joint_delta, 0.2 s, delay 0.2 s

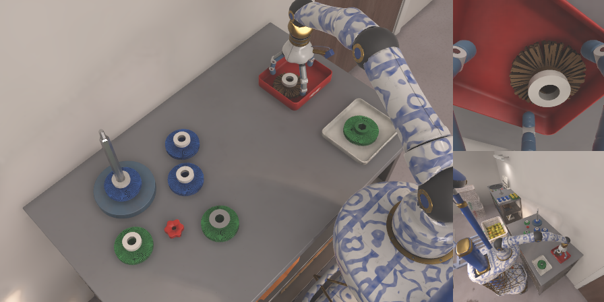R joints 26 72 9 49 -10 60 -109, 640 -241 39, 0 0 -100, -1 100 0, 122, tips 0 -69 147, 60 34 147, -60 35 146. Torso joints 592. Base. Camera 1 610 1232, 41 -36 -84, -69 -72 -3

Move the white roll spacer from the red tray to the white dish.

R485449502555502497523500t500500500i500500501m500500500 B500500500
